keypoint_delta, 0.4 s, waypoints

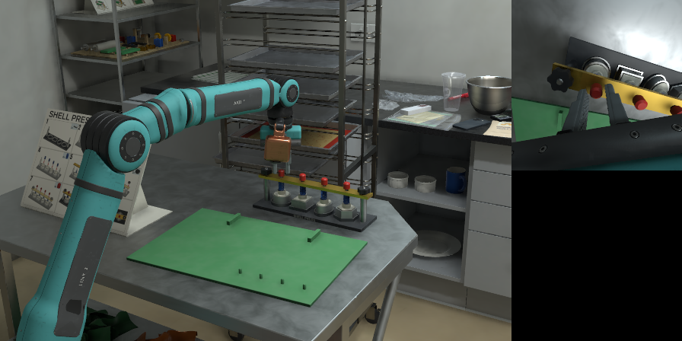R 51 682 1855, 0 100 0, 100 0 -6, 25. Camera 799, -1 35 94, 100 3 0

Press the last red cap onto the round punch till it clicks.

R489421489466499502536499498
